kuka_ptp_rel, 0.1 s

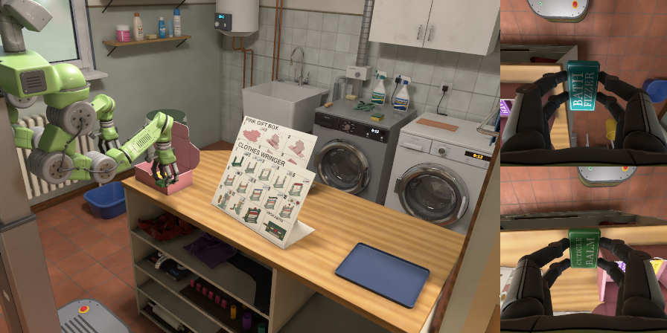R joints -2 -34 90 56 59 -147 -28, 443 -184 960, 0 0 -100, 0 100 0, 40, tips 18 -27 147, 18 29 146, -18 28 146, -18 -28 146. L joints 0 -37 89 62 61 -149 -29, 428 198 960, 0 0 -100, 0 100 0, 40, tips 18 27 147, 18 -29 146, -18 -29 146, -18 27 146. Torso joints 747. Base. Camera -492 -1377 1739, 71 56 -43, 64 -77 4

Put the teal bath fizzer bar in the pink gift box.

R: PTP_REL {A1 -2.24, A2 5.74, A3 -2.66, A4 -3.35, A5 -0.50, A6 0.62, A7 1.74}
R: GRIP(25.4)
L: PTP_REL {A1 -0.02, A2 -0.34, A3 0.67, A4 -0.40, A5 -0.17, A6 0.20, A7 -0.14}
L: GRIP(25.2)
SET_torso({t1 -1.0})
